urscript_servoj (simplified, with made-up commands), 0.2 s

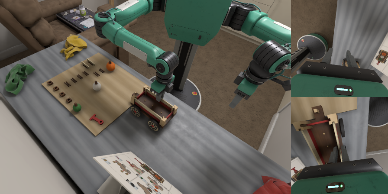R joints 89 20 -89 89 -92 90 1, 609 -25 96, 0 0 -100, -93 36 0, 14. L joints 96 46 -79 93 95 -103 -63, 620 265 229, 1 -2 -100, 93 -37 1, 46. Torso joints 551. Camera 1125 46 724, -61 -17 -78, -34 94 6
right: servoj([1.5488, 0.3431, -1.5510, 1.5523, -1.5983, 1.5747, 0.0097])
right: rq_move(223)
left: servoj([1.6725, 0.7990, -1.3814, 1.6268, 1.6638, -1.8060, -1.1011])
left: rq_move(149)
set_torso([0.551])

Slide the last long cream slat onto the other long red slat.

right: servoj([1.5494, 0.3426, -1.5509, 1.5522, -1.5977, 1.5758, 0.0104])
